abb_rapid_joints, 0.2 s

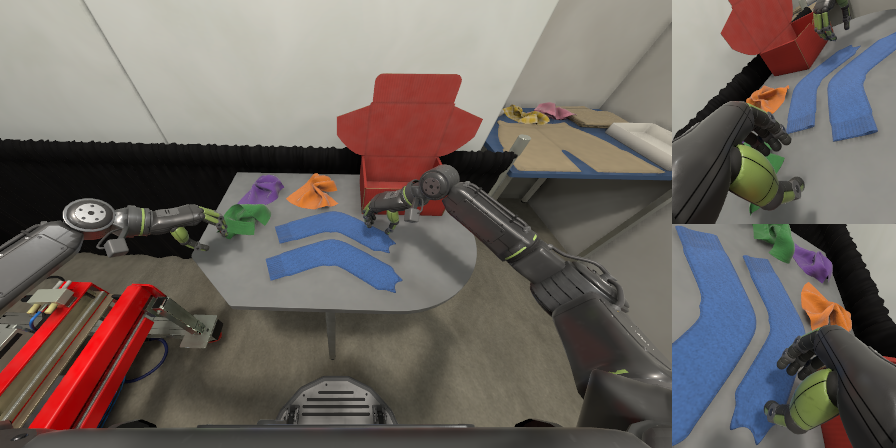R joints 54 37 -52 90 72 -68 -19, 535 -126 866, 0 0 -100, 53 85 0, 40, tips 15 20 124, 21 74 126, 4 74 125, -12 75 122, -28 77 109. L joints 25 72 -29 96 117 -52 -47, 462 320 899, 8 -31 -95, -64 71 -29, 40, tips 15 -19 124, 21 -74 126, 4 -75 126, -12 -75 122, -28 -77 109. Torso joints 393. Base. Head 0 48. Camera 101 2 1361, 67 0 -74, 0 -100 0
T_ROB_R: MoveAbsJ [53.8,36.7,-51.8,90.2,72.4,-67.6,-18.7], vmax, fine, tool0;
T_ROB_R: g_MoveTo 39.7;
T_ROB_R: Set_thumb [14.9,19.7,124.2];
T_ROB_R: Set_index [20.7,74.4,125.6];
T_ROB_R: Set_middle [4.2,74.4,125.2];
T_ROB_R: Set_ring [-12.2,75.2,121.6];
T_ROB_R: Set_little [-27.8,76.8,108.9];
T_ROB_L: MoveAbsJ [25.2,72.2,-29.0,96.5,116.7,-51.8,-47.2], vmax, fine, tool0;
T_ROB_L: g_MoveTo 40.4;
T_ROB_L: Set_thumb [15.2,-19.2,124.1];
T_ROB_L: Set_index [20.8,-74.5,125.6];
T_ROB_L: Set_middle [4.3,-74.7,125.5];
T_ROB_L: Set_ring [-12.3,-75.1,121.6];
T_ROB_L: Set_little [-27.8,-76.8,108.9];
Set_torso [393.4];
Set_base [0.0,0.0,0.0];
Set_head [-0.1,47.9];

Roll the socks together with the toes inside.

T_ROB_R: MoveAbsJ [53.8,36.8,-51.8,90.2,72.4,-67.6,-18.7], vmax, fine, tool0;
T_ROB_R: g_MoveTo 39.9;
T_ROB_R: Set_thumb [15.5,19.7,124.0];
T_ROB_R: Set_index [20.7,74.6,125.7];
T_ROB_R: Set_middle [4.3,74.5,125.1];
T_ROB_R: Set_ring [-12.3,75.0,121.6];
T_ROB_L: MoveAbsJ [34.9,66.2,-34.5,93.1,112.2,-57.7,-45.7], vmax, fine, tool0;
T_ROB_L: g_MoveTo 40.7;
T_ROB_L: Set_thumb [15.3,-18.9,124.1];
T_ROB_L: Set_index [20.8,-74.7,125.3];
T_ROB_L: Set_ring [-12.3,-74.9,121.5];
